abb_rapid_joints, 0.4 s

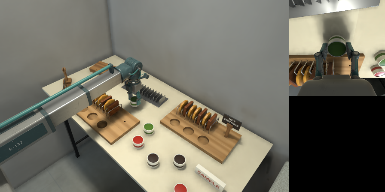R joints 0 93 159 159 0 -93 -1, 828 4 833, 0 0 -100, 2 -100 0, 51. Torso joints 531. Base. Camera 224 -673 1636, 54 54 -65, 71 -71 0
MoveAbsJ [-0.3,93.0,159.0,159.0,0.1,-92.8,-1.0], vmax, fine, tool0;
g_MoveTo 51.4;
Set_torso [530.8];
Set_base [0.0,0.0,0.0];

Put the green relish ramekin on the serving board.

MoveAbsJ [-1.7,99.8,141.4,141.4,0.1,-99.6,0.5], vmax, fine, tool0;
g_MoveTo 45.8;
Set_base [-0.2,0.0,0.0];
